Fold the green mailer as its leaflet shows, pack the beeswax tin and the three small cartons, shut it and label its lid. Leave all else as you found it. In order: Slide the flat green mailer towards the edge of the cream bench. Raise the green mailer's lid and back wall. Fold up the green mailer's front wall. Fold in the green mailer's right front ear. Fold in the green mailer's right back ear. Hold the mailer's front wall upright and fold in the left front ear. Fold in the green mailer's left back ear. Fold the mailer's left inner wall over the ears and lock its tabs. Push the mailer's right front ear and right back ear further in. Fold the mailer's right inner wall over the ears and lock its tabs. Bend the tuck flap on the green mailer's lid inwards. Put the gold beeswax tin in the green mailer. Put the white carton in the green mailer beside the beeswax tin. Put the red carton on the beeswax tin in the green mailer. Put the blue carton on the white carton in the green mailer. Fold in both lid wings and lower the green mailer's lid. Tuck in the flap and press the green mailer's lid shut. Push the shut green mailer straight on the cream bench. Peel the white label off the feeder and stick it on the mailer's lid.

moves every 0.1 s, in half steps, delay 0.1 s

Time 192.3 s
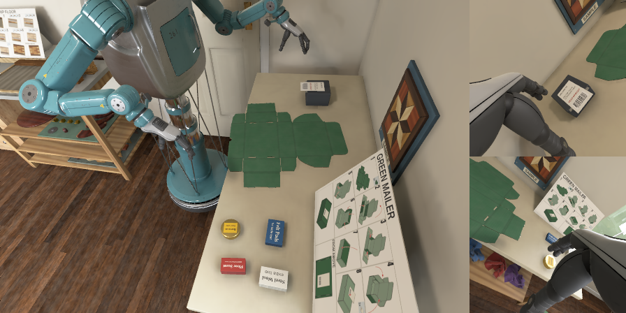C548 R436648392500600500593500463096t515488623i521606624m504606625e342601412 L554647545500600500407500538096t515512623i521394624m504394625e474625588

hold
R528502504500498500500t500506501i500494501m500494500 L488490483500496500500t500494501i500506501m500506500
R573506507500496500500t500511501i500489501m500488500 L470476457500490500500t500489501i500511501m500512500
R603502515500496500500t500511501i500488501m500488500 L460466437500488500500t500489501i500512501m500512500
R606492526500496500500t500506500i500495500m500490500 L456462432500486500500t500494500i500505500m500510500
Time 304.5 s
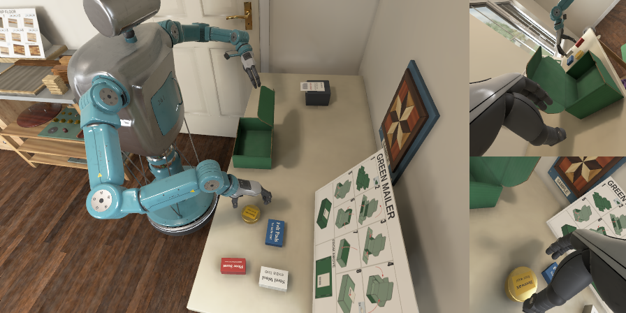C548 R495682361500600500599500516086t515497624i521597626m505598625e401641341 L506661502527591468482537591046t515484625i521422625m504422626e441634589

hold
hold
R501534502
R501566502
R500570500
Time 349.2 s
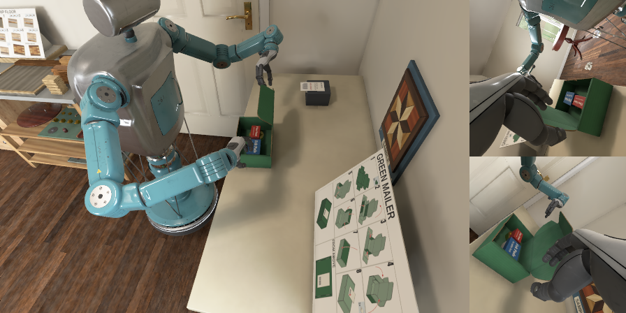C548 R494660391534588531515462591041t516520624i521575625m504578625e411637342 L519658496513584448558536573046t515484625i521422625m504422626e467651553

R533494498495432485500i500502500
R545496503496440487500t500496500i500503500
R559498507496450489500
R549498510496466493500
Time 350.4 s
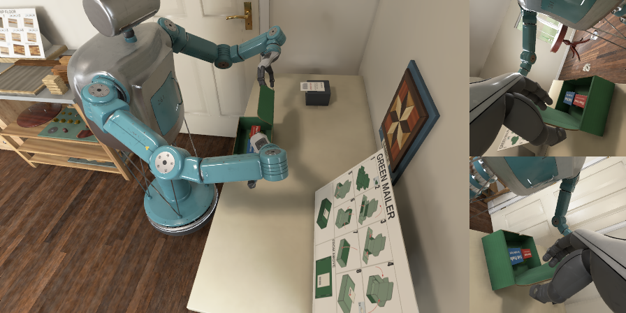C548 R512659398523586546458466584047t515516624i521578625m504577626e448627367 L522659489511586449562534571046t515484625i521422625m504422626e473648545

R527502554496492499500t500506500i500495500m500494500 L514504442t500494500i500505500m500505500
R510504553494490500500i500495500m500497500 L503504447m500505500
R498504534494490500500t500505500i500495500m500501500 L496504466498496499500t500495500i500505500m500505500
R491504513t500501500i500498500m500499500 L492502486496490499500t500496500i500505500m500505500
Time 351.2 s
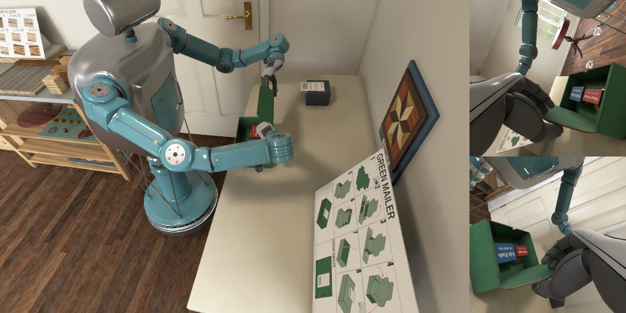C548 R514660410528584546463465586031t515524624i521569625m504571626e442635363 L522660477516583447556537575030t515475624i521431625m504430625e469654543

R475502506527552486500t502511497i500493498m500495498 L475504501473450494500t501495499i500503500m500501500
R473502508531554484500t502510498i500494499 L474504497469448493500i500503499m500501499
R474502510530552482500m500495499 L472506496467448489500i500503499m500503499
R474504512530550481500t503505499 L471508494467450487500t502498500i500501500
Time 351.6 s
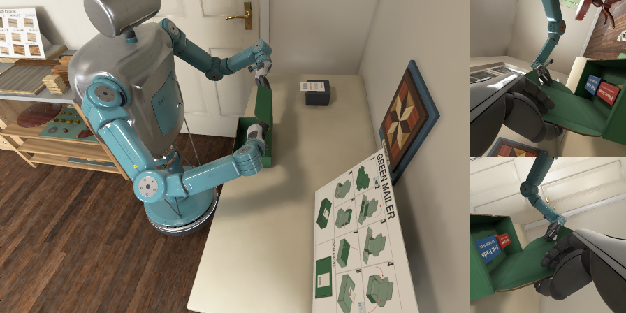C548 R510661411553572546492451587023t514529623i521563623m504571625e419650353 L518660476540571442530550581027t514474624i521434625m504430626e448670548

R475506514531546478500t503503500m500496499 L473508494466452485500t502500500m500502500
R476508516530544476500t503501500i500501501 L474510491466456485500
R478508517527540479500t503500501i500502501m500498499 L476510489469460488500i500499500e387532453
R482506518524536484500t504499501i500503501e439544533 L479506487474464491500e408516472
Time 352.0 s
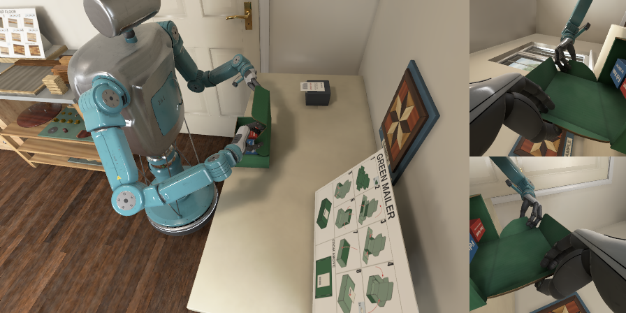C548 R506661414577553537510434574022t513529623i521563624m505570625e400661356 L513661475565552445509567574027t513475624i521434625m505430626e423679540

R489504518517530488500t504499501i500503501m499499500e459532529 L483504484481470493500t502499500e433506487
R492506521510520493500 L485504484488480495500e455504491
R494506523495502497500t505507498i500497499m499497499 L488506483503498497500t503492499i500504500m499504499e492498507
R496508522475478501500t506518495i499490497m500494498 L490508480524522495500t504482496i500510498m500506498e540492534
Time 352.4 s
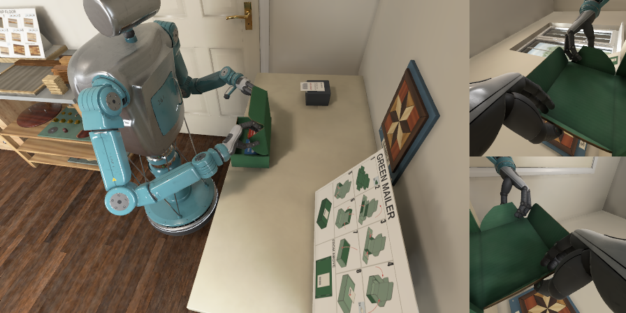C548 R503661417586543527517426564026t513526624i521566625m504569625e394664359 L510661473577543453499575567028t513476624i521433625m504431626e414680539

R499510517461462503500t504526491i499484495m501491497 L495508483538538495500t505472491i499516495m500509497
R498512513456456505500i499488496 L496510487546544494500t504474491i499514495m500507497
R497510509453458504500t502515495i500492498m500494499 L496510493548542492500t503480492i499511496m500507498
R498508507453460504500t503513496i500493498 L496508495546540492500t502485494
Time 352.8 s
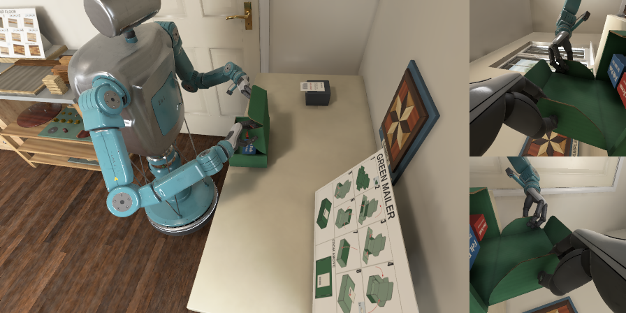C548 R502663420577554534499447585002t515541620i520555622m505560622e405655352 L509664470566554448522552582002t515460621i520445622m504440622e431675551

R499508504465470502500t503515494i500491497m500496499 L499506496532530494500t502484494i500509497m500504500
Rt502516493i500490496 L501504496514516498500m500502500
Rt502517493i500489496m500497499 Lt502483493i500511496m500502500
Rm500498500 L500504494501502502500
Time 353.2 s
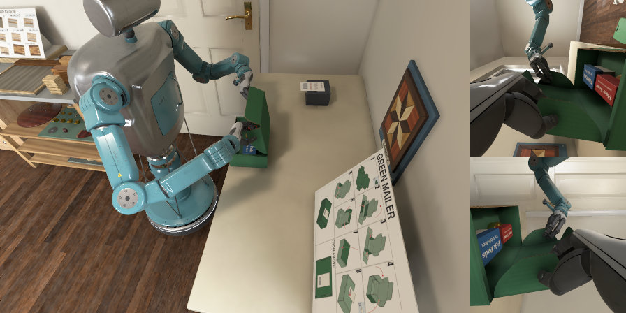C548 R502664420571561534486465593000t516541621i521555622m505556622e410651350 L508664470560561449537535586000t516460621i520445622m504444622e440671554

hold
hold
R500506506499498498500 L499504496499502498500
R489512505498500486500 L489510499498504486500
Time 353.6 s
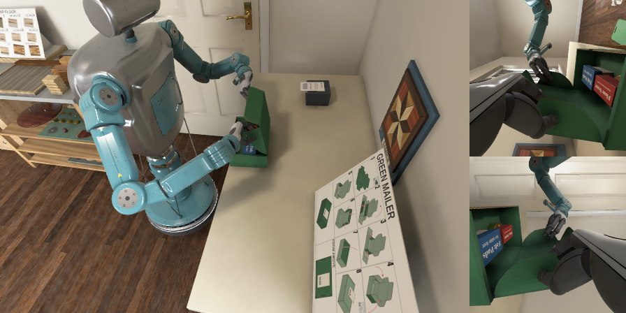C548 R501664420571562534486465593000t516541621i521555623m504556622e410651350 L508664470560562449537535586000t516460621i520445623m504445622e440671554

R475520506494504473500 L480518504498504471500
R467526508494504466500 L474526504498504465500
R465530509493502464500t503518493i499487495m500496499e441522505 L475530501495506464500t502481492i500513495m500503499e439514504
R467536510493502464500 L479534500495508464500m500504499e441512499
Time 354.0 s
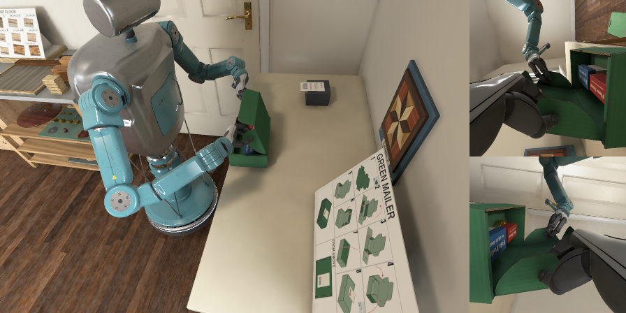C548 R496667420582548529482472594000t516541621i521555623m504556622e399655350 L504667471570548447545527585000t516459621i520445623m504445622e428673557

R469538509493502464500 L481538500495508464500
R474540510493504464500 L481540500495506464500m500503499
R476542510491504465500t503519492 L485542500496506466500
R478544509491504465500 L487542500496506466500
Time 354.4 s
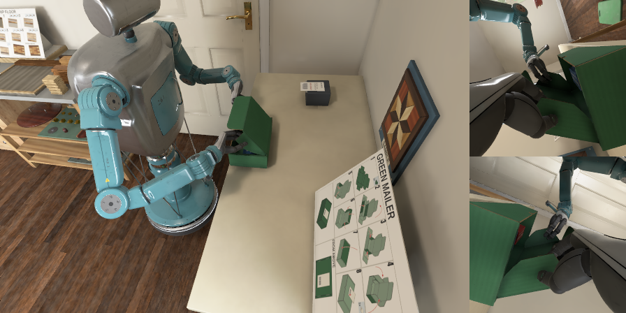C548 R491673421593527525479483596000t516541622i521554623m504555623e386663357 L500674472578526443554517582000t515460621i520446623m504446622e417675556

R481542508492502467500t502515494i499490496m500498499 L491540499494506466500
R487530506495502478500t501505499i499497499m500499500 L493526498495504478500
Rt500499500i500501500m500501500 L497512497
Rt500499500m500502500
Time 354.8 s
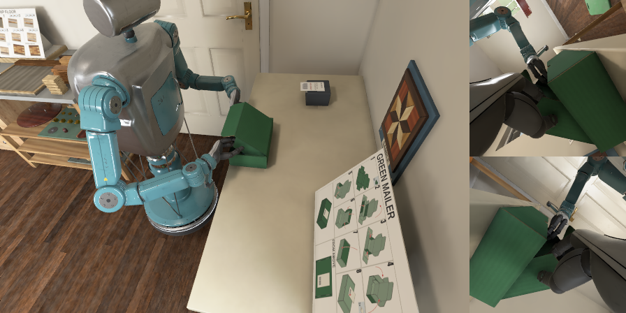C548 R488679422597509522479491597000t515540622i521555624m504555623e379670367 L498679473580509440559508580000t515460621i520446623m504446622e412676552

Rt501499499i501502500m500502500
Rt501499499i500503500m500503500
Rt501495500i500507501m500506501
Rt501492501i500507501m500507501
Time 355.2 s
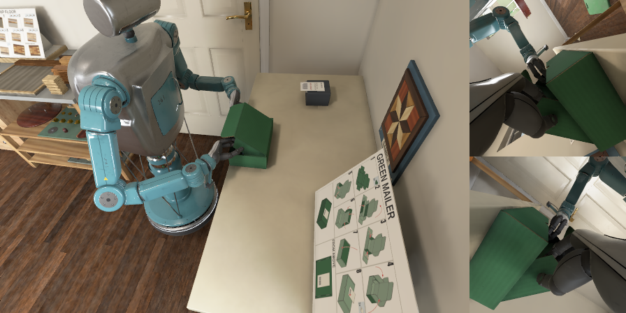C548 R487679422597509522479491597007t514536622i522557624m504558623e379670367 L498680472580509440559508580000t515459621i520446623m504446623e412676552

Rt501490502i500507501m500507502
Rt501491502 Lt503480492i500514494m501504499
R496500501t501493501i500503500m500503501
R475496506t501496501i500502501e475500506
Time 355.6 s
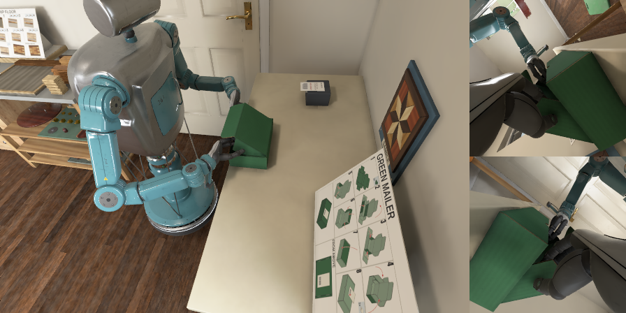C548 R487680422597509522479491597025t515525624i522565625m504565625e379670367 L498679472580509440559508580000t515459621i520446623m504445623e413676552

R451492503e452494506
R444488481t500501500e440488502
R456484453t500504500e444486502 Lt503480491i500515494m500507497
R483476430t499504500e469488495
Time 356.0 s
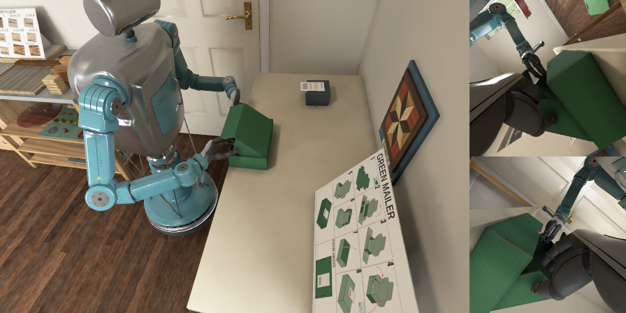C548 R478678420597510522479492597029t516522625i522567626m504566625e367668368 L498680472579509440559508580000t514459622i520446623m505444624e413676552

R507466420501502502500t499504500e495492491
R534460433505510515500e522486470
R549458456508518527500t500499500i500502500m500503501e541468442
R539466478509520531500t500492500i500508500m500509501e540450425
